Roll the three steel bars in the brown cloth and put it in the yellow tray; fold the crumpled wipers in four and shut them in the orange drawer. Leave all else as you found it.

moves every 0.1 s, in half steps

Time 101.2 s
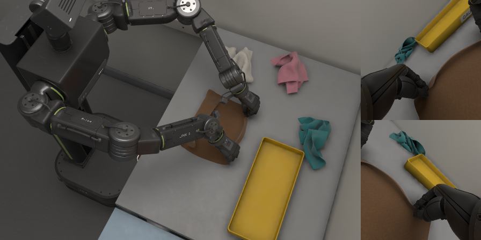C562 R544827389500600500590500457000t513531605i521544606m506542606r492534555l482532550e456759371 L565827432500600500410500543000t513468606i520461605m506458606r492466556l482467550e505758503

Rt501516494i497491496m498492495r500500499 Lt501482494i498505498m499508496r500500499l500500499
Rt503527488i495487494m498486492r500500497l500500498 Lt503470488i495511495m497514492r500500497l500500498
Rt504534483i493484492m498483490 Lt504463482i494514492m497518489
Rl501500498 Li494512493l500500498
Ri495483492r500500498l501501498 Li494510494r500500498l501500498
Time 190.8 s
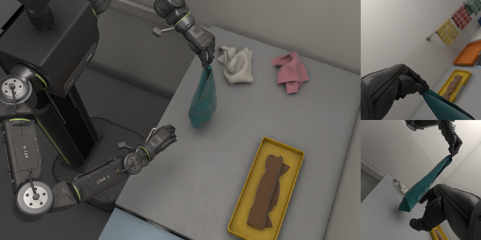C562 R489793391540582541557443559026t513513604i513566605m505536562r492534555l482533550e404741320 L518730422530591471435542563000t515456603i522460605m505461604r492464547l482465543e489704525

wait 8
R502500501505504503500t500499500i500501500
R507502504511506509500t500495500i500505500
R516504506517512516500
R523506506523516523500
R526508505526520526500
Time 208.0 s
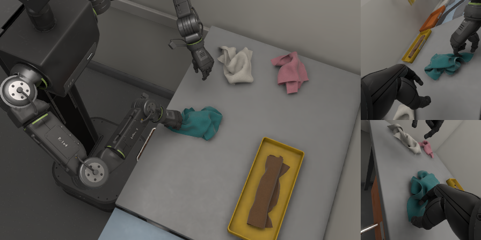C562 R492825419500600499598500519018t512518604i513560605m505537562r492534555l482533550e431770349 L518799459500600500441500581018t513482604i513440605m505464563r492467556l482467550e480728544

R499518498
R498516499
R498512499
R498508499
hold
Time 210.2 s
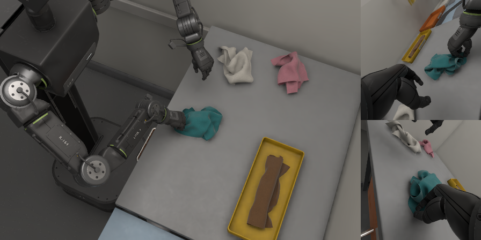C562 R495827419500600500598500519000t512531605i514543605m505536562r492534555l482533550e431772351 L518798459500600500441500581018t513482604i513440605m505464563r492467556l482467550e480728544

Rt500505500i500497499
Rt500506500i500497499
Rt501507500
Rt501508499
Rt501509497i501495498
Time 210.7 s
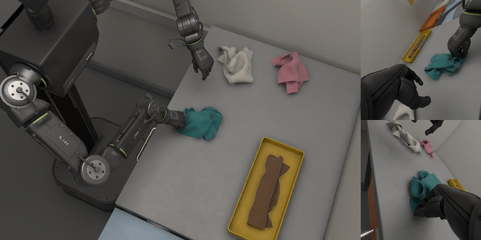C562 R495827420500600500598500519000t512534606i514543605m505536562r492534555l482533550e432772352 L517798459500600500441500581018t513482604i513440605m505464563r492467556l482467550e480728544

Rt502518494i503485494m500500498r500500498l500500498
Rt503525490i504478489m500500497
Rt504525489i505477488r500500497
Rm500500497l501500498
Rm500500497r500500498
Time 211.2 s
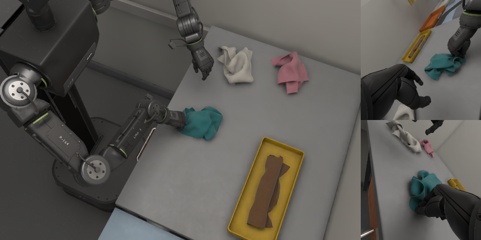C562 R495827420500600499598500519000t507541603i515537603m505537559r492534553l483533548e431772352 L518799459500600500441500581018t513482604i513440605m505464563r492467556l482467550e480728544

Rr500500498l501500498
R498500499t508518492i503486492m500500498r500500498l500500498
R496496499m500500498r500500498l500500498
R496490499r500500498l500500498
R495484497m500500498r500500498
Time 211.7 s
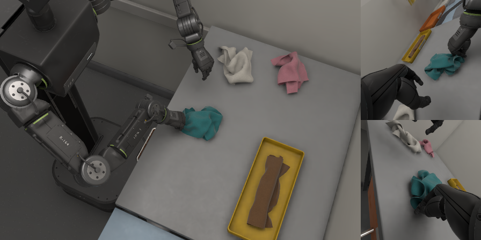C562 R495827419500600499598500519000t507544602i516533602m505538558r492534550l482533545e431772351 L518799459500600500441500581018t513482604i513440605m505464563r492467556l482467550e480728544

R495480497m500500498r500501498l500501499
R493476498l500501499
R493474498m500500498
R493472496m500500498r500501499l500501499
R493470496
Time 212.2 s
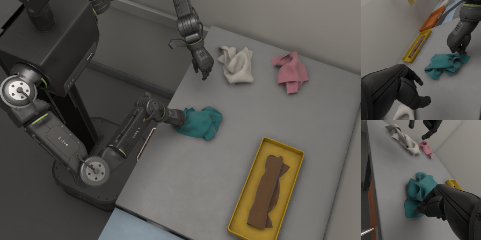C562 R494822419500600499598500519000t507544602i516533602m505540556r492535548l482534543e431771350 L518799459500600500441500581018t513482604i513440605m505464563r492467556l482467550e480728544

R493468496
R493470496r499501499
R493476498t505493502i498509503m500498500r500500502l500500502
R493484498t505492502i499510504m500497502r500499504l500499504
R496490499m500497504r500499506l500499505
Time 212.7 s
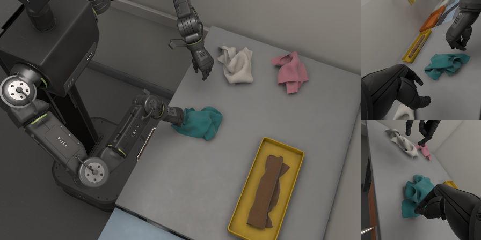C562 R493818419500600499598500519000t506541602i515536603m505538557r492535550l482534546e432769349 L518799459500600500441500581018t513482604i513440605m505464563r492467556l482467550e480728544

Rt505498501i500504502m500498503r500499503l501499503
Rm500500501l501500501
Rt505496502i500506502
Rt505495502m500500501r500500501l500500501
Rt504495502m500500502r500500502l500499502
Ri500506502m500500503
Rr500500502
Rl500500501
R495500497i500506502
hold
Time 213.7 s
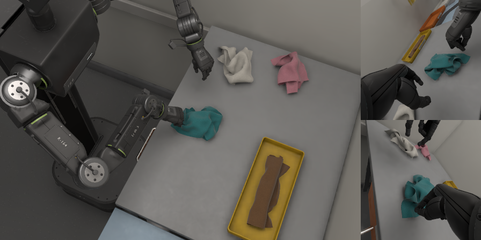C562 R493817418500600499598500519000t507540603i516538604m505537562r492534555l482533550e432768348 L518799459500600500441500581018t513482604i513440605m505464563r492467556l482467550e480728544

hold
R498498499t503496501
Ri501505502
Rt503495501
Rt503497501i501504501
Rt503500500i501501500m500500499r500500499l500500499
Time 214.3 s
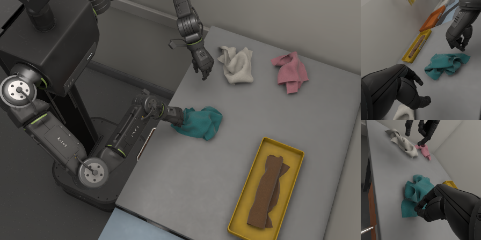C562 R493817418500600499598500519000t508538602i517540605m505537562r492534555l482533550e431768348 L518799459500600500441500581018t513482604i513440605m505464563r492467556l482467550e480728544

Rt502502500i501499500
Rt502497501i501504502m500499501
Rt500484503i500520504m499502516l500500499
Rt501464504i503538503m499518536
Rt502461502i504543499m500539541r500500501l500500501
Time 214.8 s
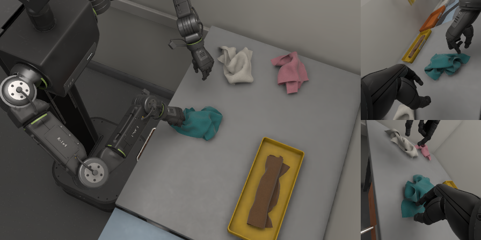C562 R493817418500600499598500519008t508525605i518555608m504538578r492534554l482533549e431768348 L518799459500600500441500581018t513482604i513440605m505464563r492467556l482467550e480728544

Rt503466498i503532497m501547528
Rt502478496
Rt501488497i500508497m501518500
Rt501494498m500510499
Ri499503499
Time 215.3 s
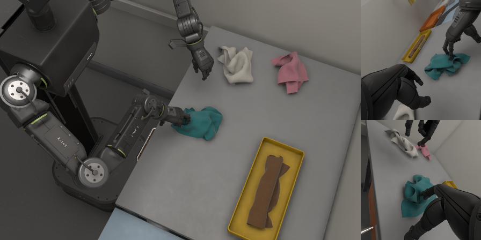C562 R493817418500600499598500519080t511489603i521587605m505586605r492534555l482533550e431768348 L518799459500600500441500581018t513482604i513440605m505464563r492467556l482467550e480728544

Rt501502500i499499500m500497500
R498500501500502500500t501508501i499493500m500489500
R500500500500504500500t501513501i499487500m500487500
R502500501500506500500t501516501i500488500m500488500
R502500501500510500500t500515501i500488500m500488500
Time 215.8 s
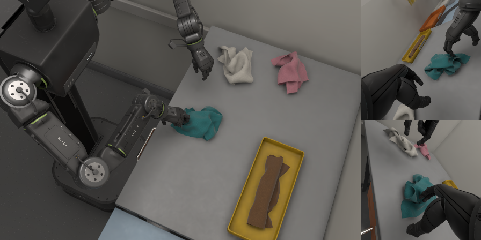C562 R493818418500600499598500518062t513501604i520576605m505576605r492534555l482533550e432769349 L518799459500600500441500581018t513482604i513440605m505464563r492467556l482467550e480728544

R503500503500512500500t500514500i500487500m500488500e509500510
R504500505500512500500t500512500i500488500m500488500
R505500505500512500500t500510500i500490500m500490500
R505500505502512499500t500503500i500498500m500498500
R505500503500514500500t500498500i500499500m500499500
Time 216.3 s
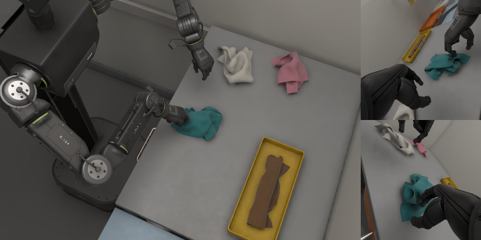C562 R495818419500600500600500510030t513518604i520561605m505561605r492534555l482533550e433769351 L518799459500600500441500581018t513482604i513440605m505464563r492467556l482467550e480728544

R505500503500514500500t500502500i500498500m500498500
R503500503500512500500t500506499i500496499m500496499
R503500503t500501500i500499500m500499500
Rt500502500i500499500m500499500
R500500500499502498500t501508498i500496499m500496499r500500499l501500499
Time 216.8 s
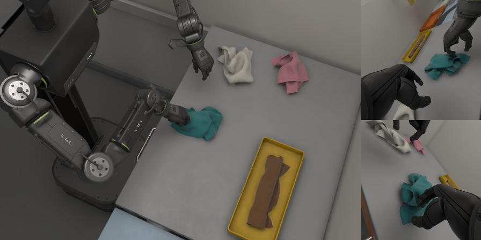C562 R496818420499600500600501503027t513519604i520559605m505559605r492534555l482533550e434770353 L518799459500600500441500581018t513482604i513440605m505464563r492467556l482467550e480728544

Rt500501500i500499500m500499500r500500501l501500500
Rt501508498i500496499m500496499r500500499l500500499
Rt499496501i500502501m500502501r500500501l500500501
hold
hold
hold
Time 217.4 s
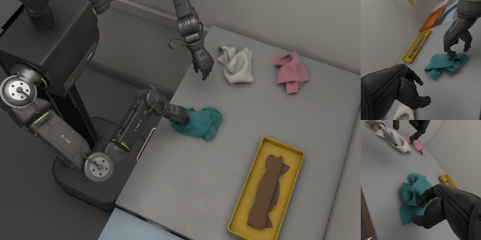C562 R496818420500600499600500502025t512520604i520558605m505558605r492534556l482533550e434771354 L518799459500600500441500581018t513482604i513440605m505464563r492467556l482467550e480728544

hold
R496508499
R496518499
R498530499
R498536499
R498536499
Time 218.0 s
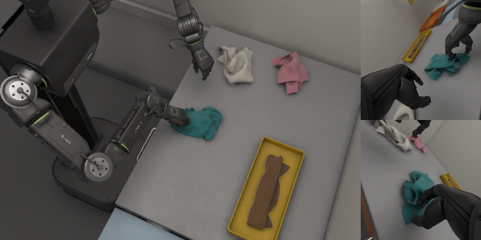C562 R496822420500600499600500502025t512520604i520558605m505558605r492534556l482533550e433772354 L518799459500600500441500581018t513482604i513440605m505464563r492467556l482467550e480728544

R496532499
R498524499
R496518499
R498514499
R498510501
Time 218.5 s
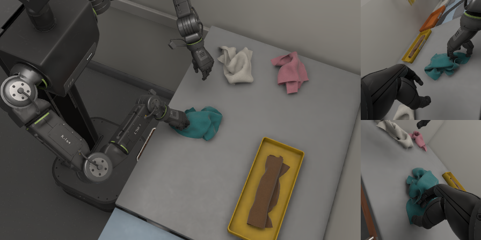C562 R496827420500600500600500502025t512520604i520558605m505558605r492534556l482533550e432774355 L518798459500600500441500581018t513482604i513440605m505464563r492467556l482467550e480728544

hold
Ri500501500
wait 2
R499506498t500505500i501497501m500495500
R501506498
R504506499m500495500
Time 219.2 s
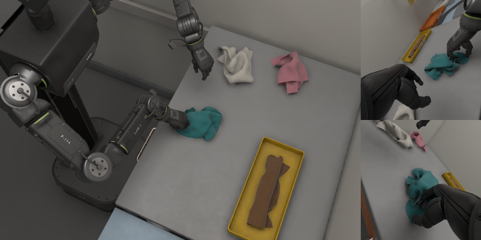C562 R496827420501600500600499502020t512523604i520556605m505555605r492534556l482533550e432775355 L518799459500600500441500581018t513482604i513440605m505464563r492467556l482467550e480728544

Rt500504500i500495500m500495500
R502506499t500504500i500495500m500495500
R502506499i500496500m500495500
R504506499t501504500i500496500m500495500
R504506499t501504500i500496500m500495500
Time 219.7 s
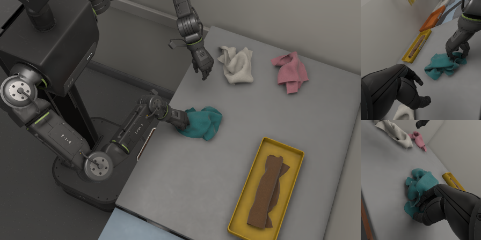C562 R498827420501600500600499502010t512527604i520549605m505549605r492534556l482533550e433774356 L518799459500600500441500581018t513482604i513440605m505464563r492467556l482467550e480728544

R503506497t501505500m500495500
R503506497t500505500i500497501m500495500
R501506498t500505500i500497501m500494500
Rt500505500i500496501m500494500
Rt500507499i500495499
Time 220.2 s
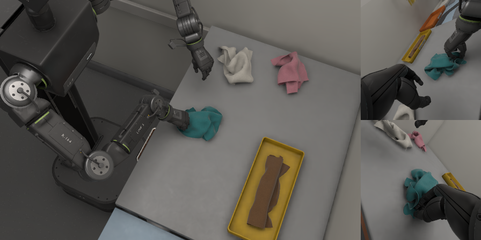C562 R499827420501600500600499502000t513531605i520543606m505542606r492534556l482533550e433774356 L517798459500600500441500581018t513482604i513440605m505464563r492467556l482467550e480728544

Rt500508499i500495498m500496499
Ri500498499m500498499
Rt501512496i499497499m500495497r500500499l500500499
Rt502520492i497493497m499491495r500500497l500500498
Rt503524489i496490496m498489494l501500498
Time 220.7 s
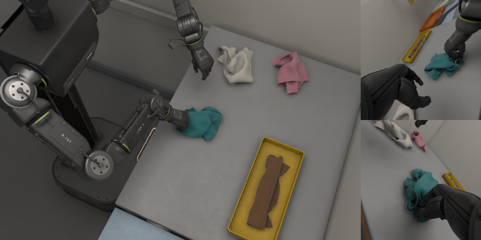C562 R499827420500600500600500502000t512535605i519538604m506539605r492534555l482533550e433774356 L517798459500600500441500581018t513482604i513440605m505464563r492467556l482467550e480728544

Rl501500498
Rt503520491i497492496m499490494r500500498l501500498
R496504499t502517493i496494497m499492495r500500498
R496500499t502515494i497495498m499493496r500500498l500500498
R498496499t502513494m499494496r500500498l500500498
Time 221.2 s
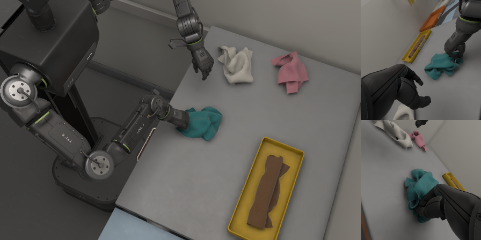C562 R499827420500600500600500502000t512539604i520539605m505537605r492534551l483533546e433774356 L518799459500600500441500581018t513482604i513440605m505464563r492467556l482467550e480728544

R497492497t502512495r500500498e505490496
R498484499t502511496m499494497r500500498l500500498
R498478499i497494498m498495497r500500498
R498472499t500510496l500501499
R498468499r499501498l500501499
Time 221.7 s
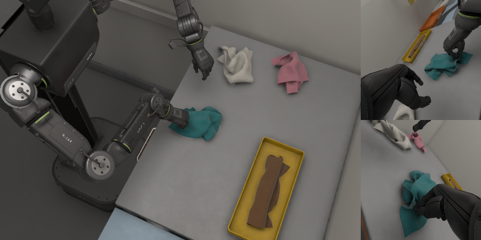C562 R499824420500600499600500502000t512539604i521538604m504537605r492534548l482533544e434772356 L518798459500600500441500581018t513482604i513440605m505464563r492467556l482467550e480728544

R498464499i497495498
R498462499l500501499
R498464499r500501499
R498470499t500498501i500502501m502504501r500501500l500501500
Ri500503501m502505501r500500503l500500503
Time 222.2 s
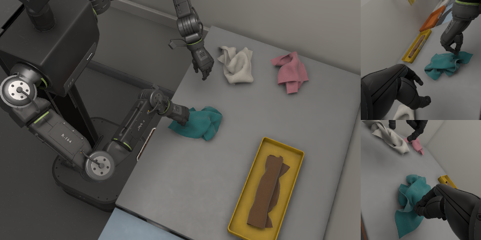C562 R499817420500600500600500502000t513539604i520540605m504538605r491535547l482535543e435770354 L518799459500600500441500581018t513482604i513440605m505464563r492467556l482467550e480728544

Rr500499505l501499504
R498496501r500499506l501498505
Rt499498500m500503501r500499505
Ri500501500m499503501l500499503
R498498499t500498499
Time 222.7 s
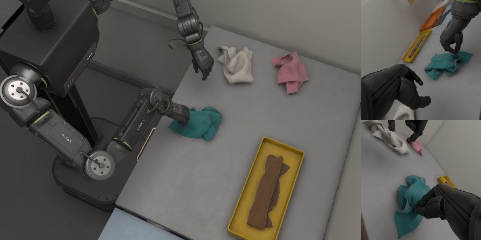C562 R499817420500600499600500502000t513538604i520542606m505540605r492534554l482533549e436770354 L518799459500600500441500581018t513482604i513440605m505464563r492467556l482467550e480728544

Ri501500500r500500501l500500501
Rt500500499m500501501
Rt500502499i501500500m500501500r500500499l500501499
R498500499500502500500t500499500i500502501m499503501
R497500497500506500500t500488501i501511502m499514502r500500499
R495500495500510500500t500474501i502524502m499525502r500500501l500500501e502498501
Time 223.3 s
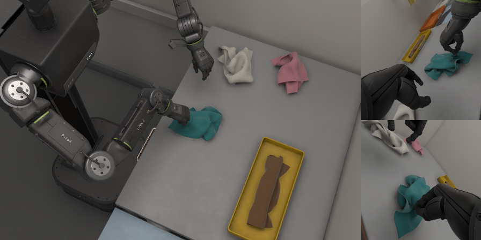C562 R499817420500600500600500501000t513537603i521544606m504543605r492534554l482533549e435770354 L518799459500600500441500581018t513482604i513440605m505464563r492467556l482467550e480728544

R494502493500516500500t500470501i501526500m500525501e504496501
R492502492500520500500m501519499e507492502
R491502490500522500500t500489499i498510498e509492502
R491502490500522500500t500497500e511488501
R493502490500522500500m501501500e513486503
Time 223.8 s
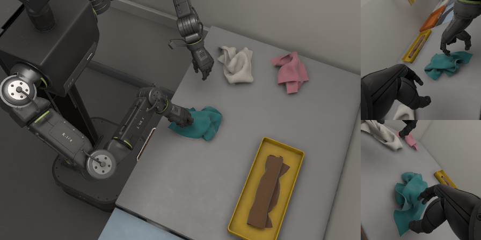C562 R498817419500600500599500489050t513508604i521570606m504570606r492534555l482533550e437769355 L518799459500600500441500581018t513482604i513440605m505464563r492467556l482467550e480728544

R493504491500522500500i499500500e518476503
R494504493500522500500e529460506
R494508493500520500500t500501501i499499500m501499500e530452504
R493510491e525458501
R493514491t500501500e513472496
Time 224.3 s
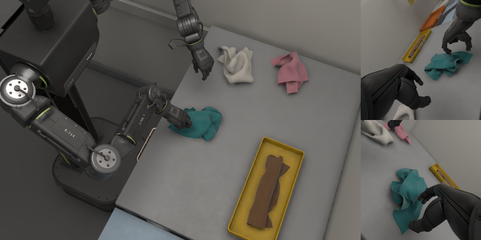C562 R497819417500600500597500475049t513508605i520570606m506570606r492534555l482533550e441762355 L518799459500600500441500581018t513482604i513440605m505464563r492467556l482467550e480728544

R493516491e510482499
R496516493e508486500
R496518495e506488500
R497518497e507488504
R495518497e507488504
